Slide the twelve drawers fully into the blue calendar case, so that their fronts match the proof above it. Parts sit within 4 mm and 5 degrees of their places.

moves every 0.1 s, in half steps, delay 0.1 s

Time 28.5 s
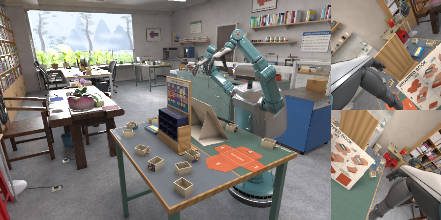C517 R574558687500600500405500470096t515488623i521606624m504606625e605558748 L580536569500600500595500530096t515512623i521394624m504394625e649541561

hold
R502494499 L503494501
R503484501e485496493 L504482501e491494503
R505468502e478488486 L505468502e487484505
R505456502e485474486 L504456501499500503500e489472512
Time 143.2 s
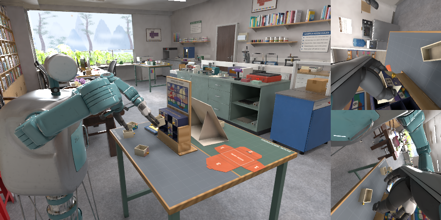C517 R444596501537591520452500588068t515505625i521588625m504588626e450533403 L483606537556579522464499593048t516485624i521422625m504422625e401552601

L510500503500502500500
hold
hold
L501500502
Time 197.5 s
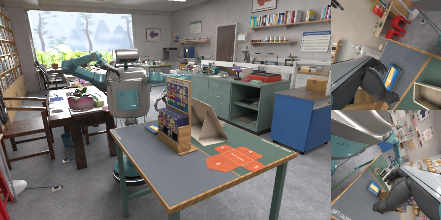C517 R405560642514594469591500542068t515505625i521588625m504588626e311534661 L495620648514594468591500540072t515496625i521410626m504409625e550574731

B469556508
B471552507
B473548507
B476543506
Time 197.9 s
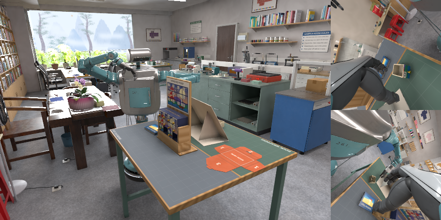C517 R431560658515594469590500544068t515505625i521588625m504588626e337534675 L521620666515594468590500543072t515496625i521410626m504409625e573574750

B479538505
B482532505
B486525504
B490518502
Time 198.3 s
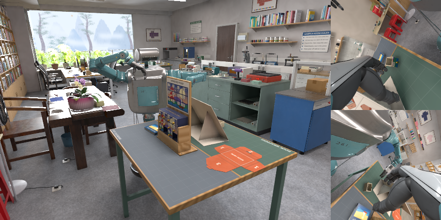C517 R449560669516594470589500545068t515505625i521588625m504588626e355534684 L539620679515594469590500544072t515496625i521410626m504409625e590574764

B494511501
hold
hold
hold
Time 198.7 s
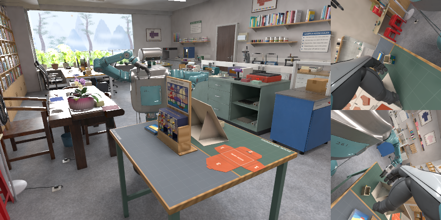C517 R455560673516594470589500546068t515505625i521588625m504588626e360534687 L544620683515594469589500545072t515496625i521410626m504409625e595574768

hold
hold
L528498495500496500500
L554498484500492500500
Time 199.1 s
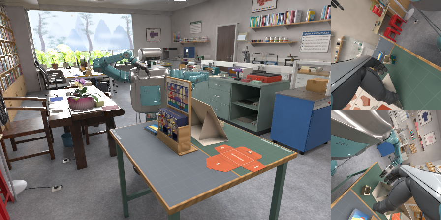C517 R454560673516594470589500546068t515505625i521588625m504588626e360534687 L544620683515594469589500545072t515496625i521410626m504409625e595574768

L574500462497490499500
L581504441497488497500
L580506424497488497500
L576508419497488497500
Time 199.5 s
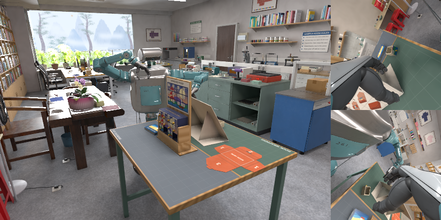C517 R454560673516594470589500546068t515505625i521588625m504588626e360534687 L558620675518593469586500551072t515496625i521410626m504409625e595573767

L573508416495488498500
L570510415495488498500
L570510415497488497500
L568510415496490495500e496472425
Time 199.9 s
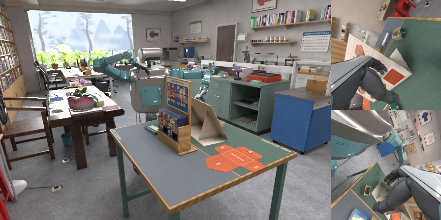C517 R454560673516594470589500546068t515505625i521588625m504588626e360534687 L574622657522592468582501558072t515496625i521410626m504409625e596568754

L566516420494490496500
L560522429495492498500
L542534450497494499500
L525538468
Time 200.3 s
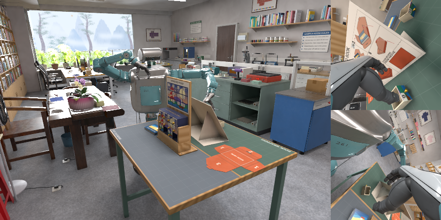C517 R454560673516594470589500546068t515505625i521588625m504588626e360534687 L588625641526591468577501563072t515496625i521410626m504409625e594564738

L512526485499498498500
hold
L500502500
hold
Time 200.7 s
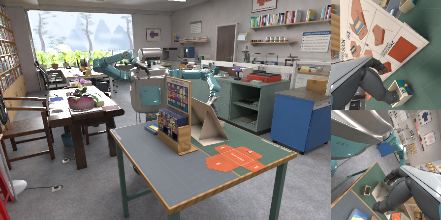C517 R454560673516594470589500546068t515505625i521588625m504588626e360534687 L591631636527591468576500565072t515496625i521410626m504409625e592565733

hold
hold
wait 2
L498500501
hold
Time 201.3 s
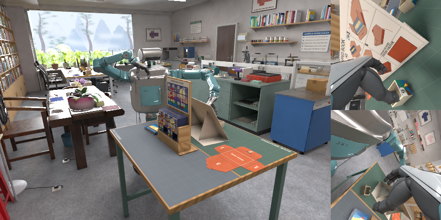C517 R454560673516594470589500546068t515505625i521588625m504588626e360534687 L591631636527591468576500565072t515496625i521410626m504409625e592565733

hold
hold
L512518498500504500500t500496500i500504500m500505500
L524538496500508500500
L526552489t500499500i500499500m500500499
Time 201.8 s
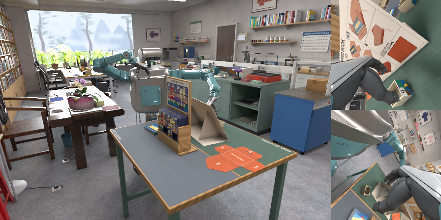C517 R454560673516594470589500546068t515505625i521588625m504588626e360534687 L592632636527591467577500564071t515496625i521411626m504410625e592566732

L524556483500504500500t500495500i500503500m500501500
L518552483t500499500i500501500m500501500
L512544485t500496500i500503500
L508526491t500490500i500507500m500505500
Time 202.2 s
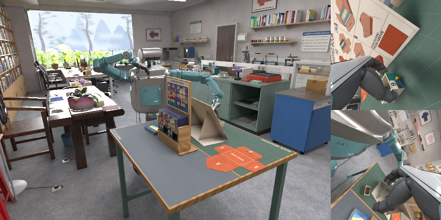C517 R454560673516594470589500546068t515505625i521588625m504588626e360534687 L597643633525591467579500561063t515492625i521414626m504413625e590573726

L503508497t500501500i500500499m500501500
Li500499500
Lm500498500
Rt500499500i500502500m500502500 Lt500498499i500504500m500503500
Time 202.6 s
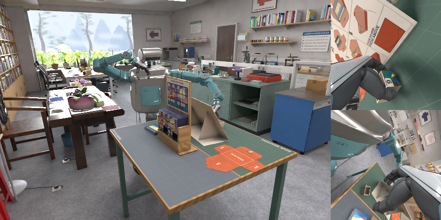C517 R454560673516594470589500546068t515505625i521588625m504588626e360534687 L597647632525591467579500561059t515490625i521416625m504415625e589575724

Lt500496500i500505500m500505500
Lt500495500i500505500
Lt500495500i500505500m500505500
Li500505500m500505500
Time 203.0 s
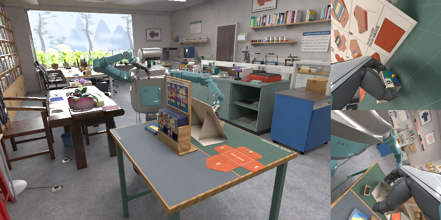C517 R454560673516594470589500546071t515504625i521590625m504590626e360534687 L597647632526591467579500561054t515488624i521419625m504419625e589575724

Lt500501500i500501500m500501500
Lt500493500i500504500m500501500
Lt501485498i500507499m500503499
R504504501500502500500 L500496500t501480497i500511498m500505498
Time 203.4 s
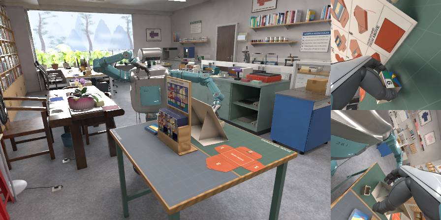C517 R454560673516594470589500546071t515504625i521590625m504590626e360534687 L597647632526591467579500561051t515487625i521421626m504421625e589575724

R521524499500510500500 L500476500e503480503
R544548500497522499500 L501454502t501481497i499514498m500508499
R563570500497532499500 L499436511
R576584499496536499500e560460490 L498432524
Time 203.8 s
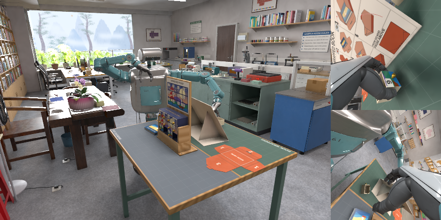C517 R460567672513594467593500535071t515504625i521590625m504590626e362533686 L597640632526591466579500561048t515485624i521422625m504421625e589572725

R582590499496538499500e584446492 L495444534i500513498
R584592499495540498500e606444494 L495462535
R582592499495540498500e624458491 L498482524
R582592499496540499500e636484483
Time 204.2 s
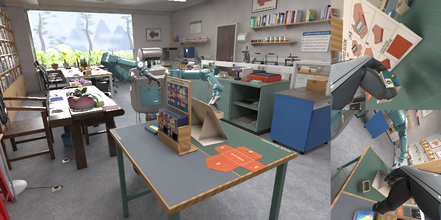C517 R477586672502593463600501508071t515504625i521590625m504590626e379523684 L597629639526591466579500561048t515485624i521422625m504422625e593566734

R584592499496540499500e641516475
R585592496495540498500e641540475 L499500498
R585590496495540498500e634574471
R583590497496540499500e619610466
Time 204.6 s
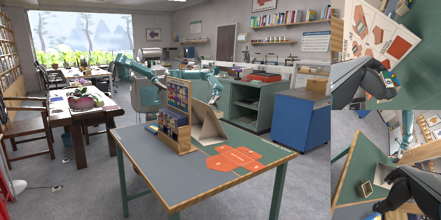C517 R494606671491592461598501479071t515504625i521590625m504590626e409525680 L596629639526591467579500561048t515485624i521422625m504422625e593566735

R576590495496538499500e603636469
R565588493496534499500e583634484
R538576487497522499500e545616489
R514560485497510499500e511594488
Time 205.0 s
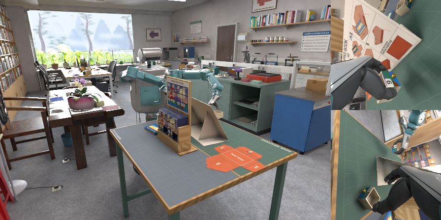C517 R509625670480591463589501455071t515504625i521590625m504590626e431550674 L596629639526591467579500561048t515485624i521422625m504422625e593566735

R500534487e494564489
R499514496e494536494
Re494520496
hold
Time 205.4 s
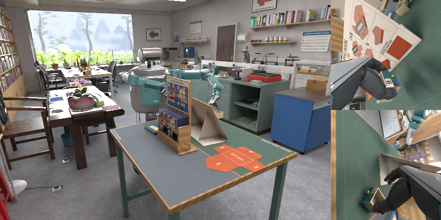C517 R509631668480591463588500452071t515504625i521590625m504590626e432564672 L596629639526591467579500561048t515485624i521422625m504422625e593566735

R499500498
R499500498
hold
hold
R495520491500502500500t500504500i500496500m500496500e495532498
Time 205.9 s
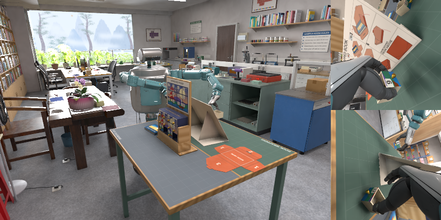C517 R509631668480591463588500452071t515504625i521590625m504590626e431565672 L596629639526591467579500561048t515485624i521422625m504422625e593566735

R490540484e484560495
R488554479t500501500i499500500m500500499e480574496
R488556477t500504500i500497500m500498499e477576500
R488552479t500501500i500499500m500499500e478570503
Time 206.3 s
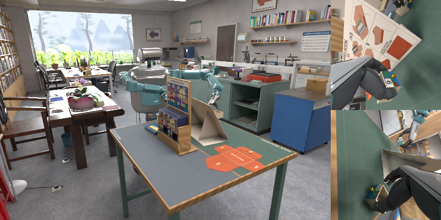C517 R507639664480591463588500452066t515507625i521587625m504588625e428576671 L596629639526591467579500561048t515485624i521422625m504422625e593566735

R490542482500502500500t500503500i500497500m500498500e481556506
R495524491t501510500i500493500m500496500e489532504
R497510497500500500500t500499500i500501500m499500500
Ri500502500m500501500
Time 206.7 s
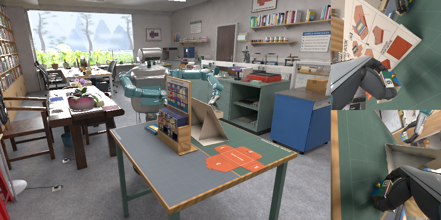C517 R505647661479591463587500451056t515513625i521582625m504584625e425587672 L596629639526591467579500561048t515485624i521422625m504422625e593566735

hold
Rt500502500i500496500m500497500
Rm500495500
Ri500495500
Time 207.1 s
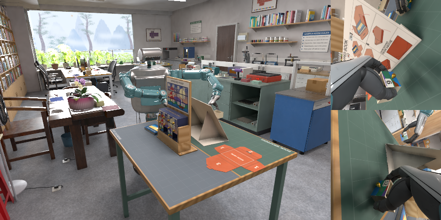C517 R505647661479591463587500451060t515509625i521583625m504584625e424587672 L596629639526591467579500561048t515485624i521422625m504422625e593566735

Rt500503500i500495500m500495500
Rt500504500i500495500m500495500
Ri500495500m500495500
Rt500502500i500498500m500499500
Rt500509499i500495499m500499499
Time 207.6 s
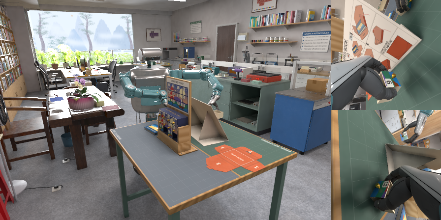C517 R505647661479591463587500451052t515511625i521578626m504578625e424587672 L596629639526591467579500561048t515485624i521422625m504422625e593566735

Rt501517498i500491499m500497499
Rt501519497i500489498m500495499
R500496500t501519497i499487498m500492499 L496496501
R500474500t501519497i499486498e496506501 L484476508
R501448502m500492499e490514501 L466452518
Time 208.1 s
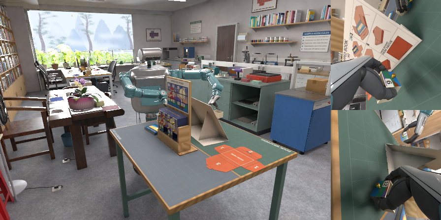C517 R505646661479591463587500451049t515514624i521577625m504578625e424587672 L596628640526591467579500561048t515485624i521422625m504422625e593566736

R494428506500496500500e484506497 L450430526503500501500
R487416511500490500500 L440416529
R477410519502482499500 L434410529503500503500
R467408528502476499500e458442476 L433410531503500503500
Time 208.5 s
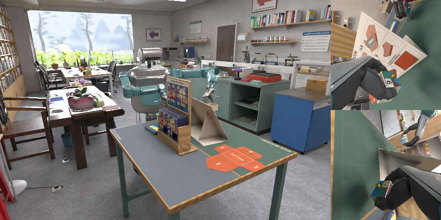C517 R504630663482591463590500456048t515514625i521577626m504578625e421587671 L585613645525591468579500561048t515485624i521422625m504422625e595563743

R462406532502474499500e454434478 L434410531503500503500
R462408532502474499500 L434412531503500503500
R469424527503478501500 L434412529503500503500
R477444519503484501500 L434410529
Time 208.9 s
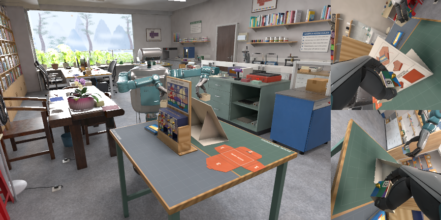C517 R496611669490591461596499474048t515514625i521577626m504578625e412575667 L571594652524592469579500561048t515485624i521422625m504422625e595560748

R489470510 L434410529503500503500e493464492
R497490503500498500500 L434410531505500502500
L436410530
L436416530503500503500
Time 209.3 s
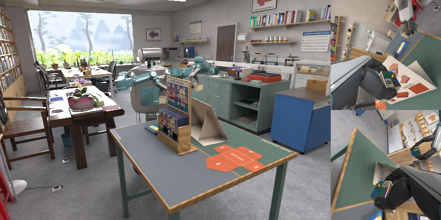C517 R494605671492592461598500479048t515514625i521577626m504578625e409571666 L556574659523593472579500561048t515485624i521422625m504422625e594554746

L447428524
L460446518
L478470510
hold
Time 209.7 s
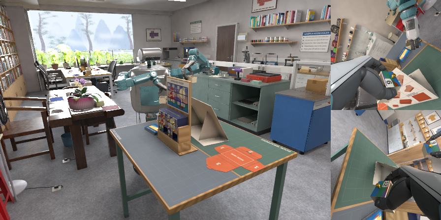C517 R494605671492592461598500479048t515514625i521577626m504578625e409571666 L546560664522594472579500562048t515485624i521422625m504422625e592546743

hold
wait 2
B500499500
B502496499
B506490498
